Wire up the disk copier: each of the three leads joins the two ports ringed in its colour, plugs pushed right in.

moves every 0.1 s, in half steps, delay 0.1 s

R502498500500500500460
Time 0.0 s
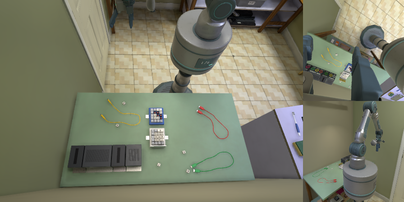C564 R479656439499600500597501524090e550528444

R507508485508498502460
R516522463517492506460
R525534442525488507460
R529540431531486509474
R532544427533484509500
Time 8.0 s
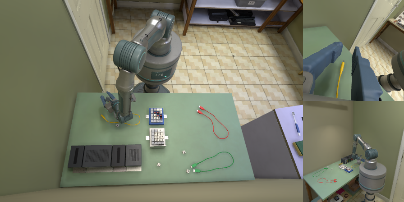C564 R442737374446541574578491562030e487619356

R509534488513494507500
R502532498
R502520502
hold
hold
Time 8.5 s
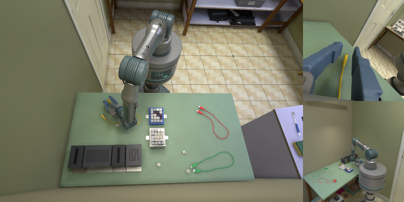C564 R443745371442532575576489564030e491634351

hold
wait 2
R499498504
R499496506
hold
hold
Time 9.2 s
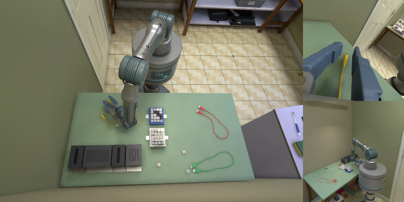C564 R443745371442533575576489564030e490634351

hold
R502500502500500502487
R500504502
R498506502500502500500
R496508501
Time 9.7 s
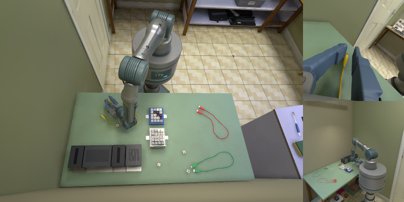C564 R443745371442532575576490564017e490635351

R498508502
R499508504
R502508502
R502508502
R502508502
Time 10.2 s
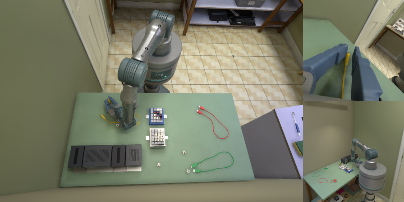C564 R442748371443532575577489563017e489637350

R500508502
R500506502
R502506502
R502508502
R502508502
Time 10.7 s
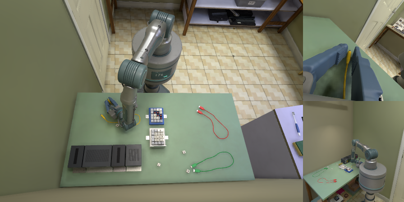C564 R442751371443532575577489563017e489640350

R502508502
R502498502
hold
hold
hold
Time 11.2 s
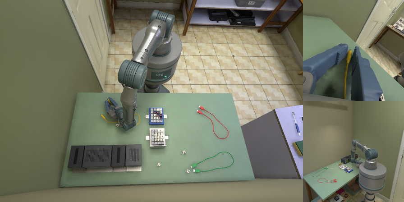C564 R442751371442532575577490563017e489640350

hold
hold
R502500502
R502504502
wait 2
R504500501
R504498499
R504500499
R504504499
hold
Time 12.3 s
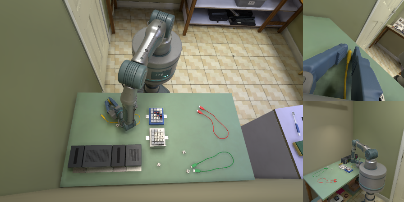C564 R442751371443532575577490563017e489641350

hold
R504504499498500498483
hold
hold
hold
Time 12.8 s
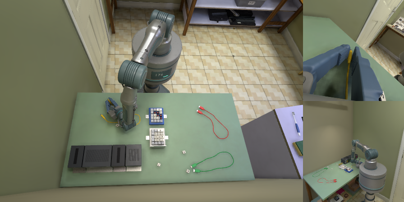C564 R442751371443532575577491563008e489641350

hold
hold
R504480501
R506458501
R509448506492510498500
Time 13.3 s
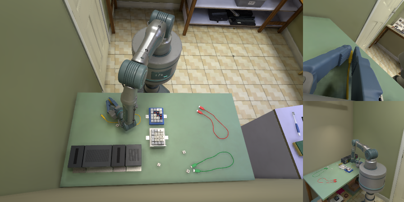C564 R442749371442533575577490563008e489640350

R514452511488522499500
R519456514484528501500
R523458515483530502500
R527460518481532502500
R529460519482534500500
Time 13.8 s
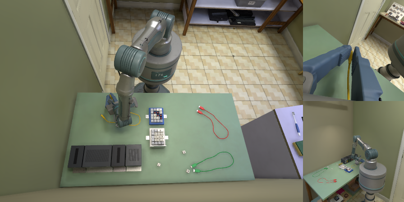C564 R447737374459543580588497547008e488624354

R529460519484536501500
R531460519483536502500
R531462517485534503500
R533462517485534501500
R533462517485536501500
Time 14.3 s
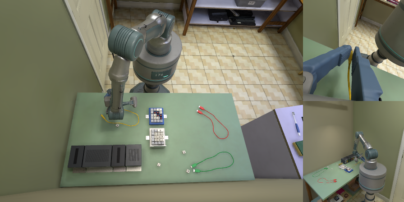C564 R455728378484556582599504517008e484609363

R533462517485536503500
R533464515487536503500
R534464513489536502500
R534464512490538500500
R534466512489538502500
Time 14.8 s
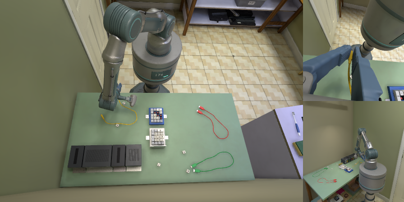C564 R463718382509566575598506483008e482595373

R534468512489538502500
R533470509489536502500
R532472505492536500500
R533476501492538500500
R531480499492538500500
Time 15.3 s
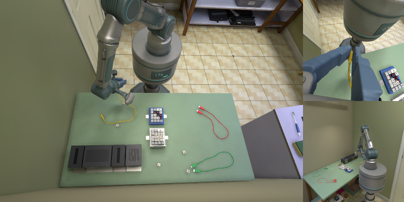C564 R472711383532572561586504450008e480585384

R530482494492538500500
R526486491494536499500
R527488487494538499500
R525490487494538499500
R526492485492538498500
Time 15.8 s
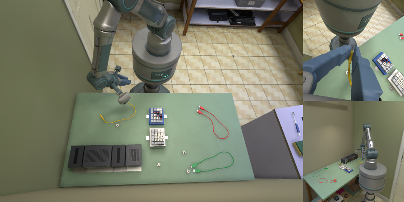C564 R479707381551575542564500423008e479579391

R524494483494538499500
R523494480494538499500
R521494480495536497500
R521496480495534497500
R513498488498522500500
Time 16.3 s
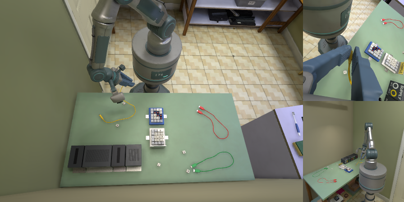C564 R485706375563576518534494406008e478576397

hold
R502498500500502500500
hold
hold
R510498492498514498500
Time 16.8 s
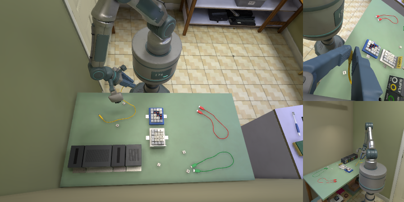C564 R486706374564576513527494404008e478575399

R516500481497530497500
R518500475495538495500
R518500475495538495500
R516502473497538495500
R515502470497538495500
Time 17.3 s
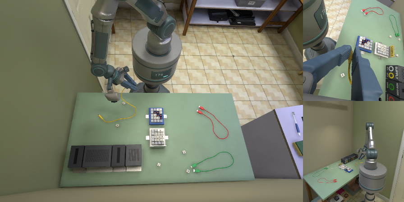C564 R490707368568573492498491400008e476575401

R513504470495538493500
R511506470496538491500
R509508467498538491500
R508510465498536491500
R504512462496536491500
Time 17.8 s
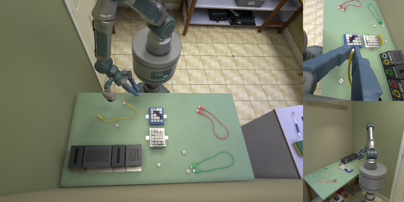C564 R493709359566568467463490407008e474576401

R503516460496536489500
R500522455496536489500
R495526450496538489500
R493530447496538489500
R491532445494536489500
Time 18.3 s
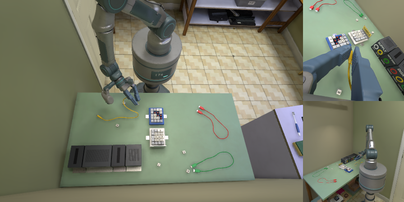C564 R492716346557560444434493425008e469583396

R490536443494536489500
R488538442495536487500
R486538442493536486500
R484536441492536488500
R484536443490534488500
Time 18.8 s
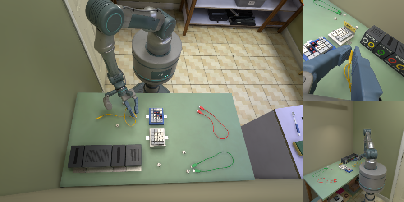C564 R489726330542551425413500451008e464598384

R486536444491534486500
R486536444489534485500
R486534444488534487500
R485532446488534487500
R487530448487532485500
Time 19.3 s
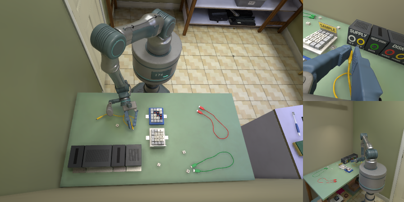C564 R484737314523539411403510480008e466615370

R488524450486528487500
R491520455488526489500
R496508460493516494500
R501500467
R502496482
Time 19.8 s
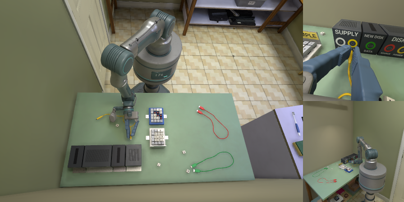C564 R482742302507530405402518499008e474629360

hold
R502496500
hold
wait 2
R502496492
R502496482500502500500
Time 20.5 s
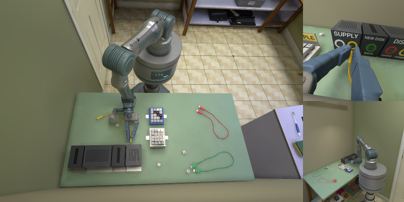C564 R482742300507530405402518499008e475629359

R502496482
R503496488
R500496490
R500498490
R502498490
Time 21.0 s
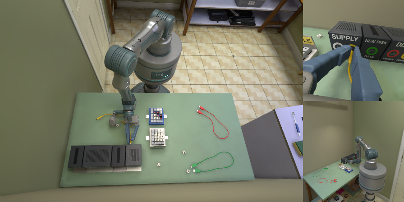C564 R482742295506530405402518500008e478629358

R502498492
hold
R501496496
hold
hold
R502496490
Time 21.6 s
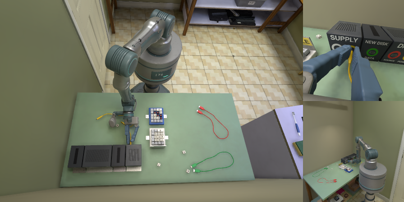C564 R482742294506531405402518500008e478629357

R501496484
R502496480
R501496476
hold
R502496480
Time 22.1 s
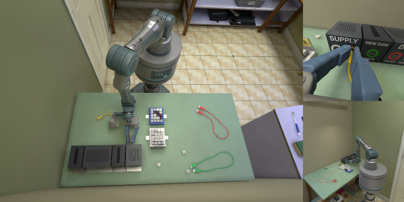C564 R482742293506531405402518499008e479628357

hold
hold
R501496496
R501496504
R503496507
R503496507
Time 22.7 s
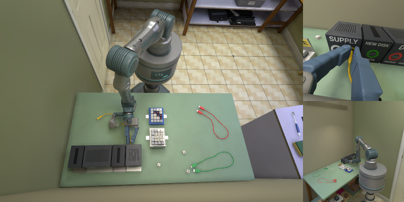C564 R482742292506531405402518500008e479628357

hold
hold
R503496507498500500514
hold
R503496507500500500500
R501496504
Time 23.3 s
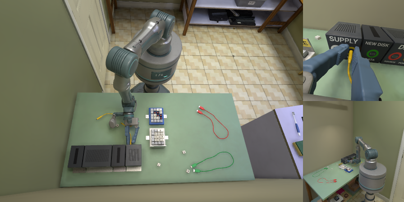C564 R482742293506529405402518500021e479629357

R501484506
R501460516
R501446523501490504500
R500452527505474513500
R498466526509460523500
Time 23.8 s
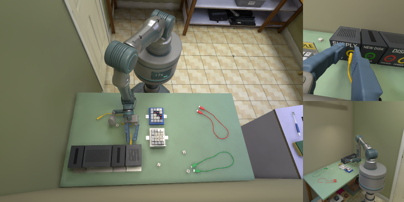C564 R482736296508530405401517497022e478622360

R498478526511452525500
R498486526511446527500
R496492528508444528500
R494494529508444528500
R493496531508444528500
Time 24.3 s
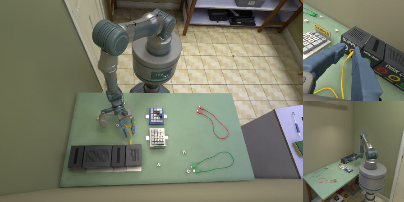C564 R481731302538543418410496456022e468610371

R491498531506442530500
R489502532504440529500
R488504534504438529500
R488504536506436530500
R485504540506432530500
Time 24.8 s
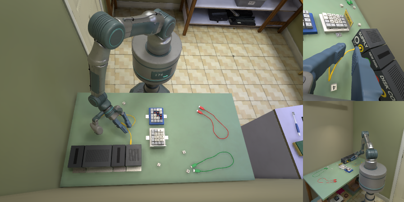C564 R478731310561561448449479416022e465607376

R481504541504430528500
R479506540505430526500
R477506540507428526500
R473506541509426526500
R471506541509424526500
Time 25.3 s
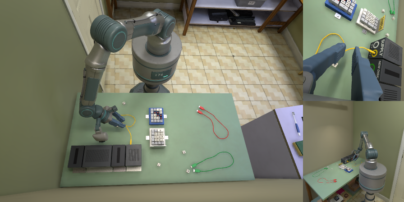C564 R472733320562578492515478404022e468609373

R469506538509422526500
R467506538509420524500
R463504537511420523500
R462504535513420523500
R461504530513420523500
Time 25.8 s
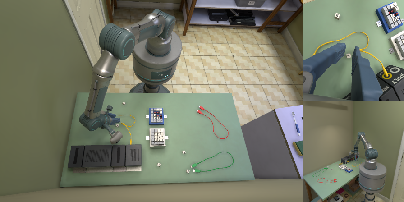C564 R462735329531589534578496438022e476611365

R459504528514420521500
R458502526516420522500
R458502524518422522500
R459500520518422520500
R459500518519424518500
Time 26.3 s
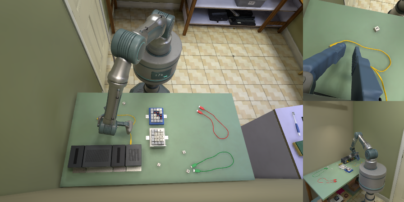C564 R450736335480584550598519507022e487610360

R462500514519426518500
R464500513520426519500
R465500511520428519500
R467500509520432519500
R467500509522434519500
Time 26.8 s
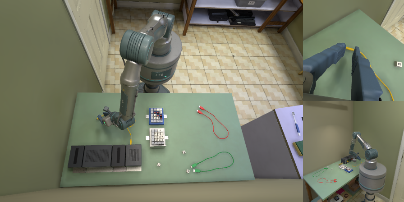C564 R439737337436569534566527570022e494609358

R472502506522436519500
R474502505522438519500
R477500503522440519500
R479502504520442519500
R481504502518444520500
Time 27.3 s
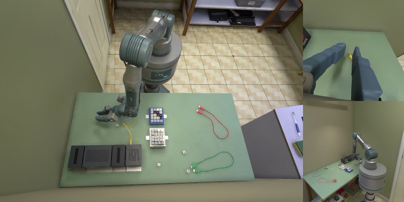C564 R430737338414552501511516598022e493612357

R484504499518446522500
R488508499518446522500
R490510498516450522500
R492516500512454521500
R496522501509466516500
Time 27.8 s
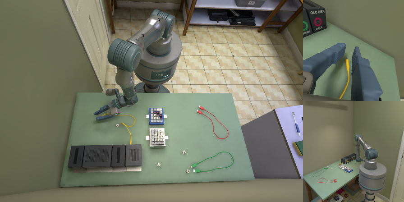C564 R426740337414537465461497592022e480621359

R500528502
R502524500500496502500
hold
hold
hold
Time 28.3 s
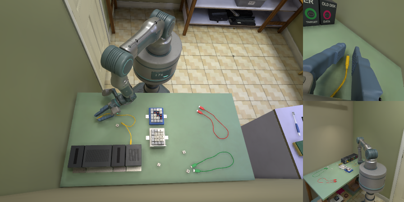C564 R425746337418533453448490585022e473631359

R502498502
R502498502500498500495
R505502503500490500500
R507506506500484500500
R505510505500486500500
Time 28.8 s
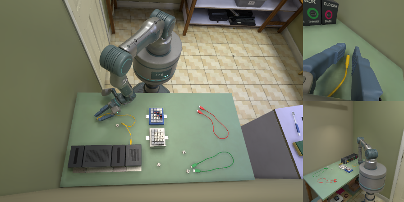C564 R426747337420533450444490582017e472632360

R503514505500490500500
R503514503
R502512502
R502510500
R502510502
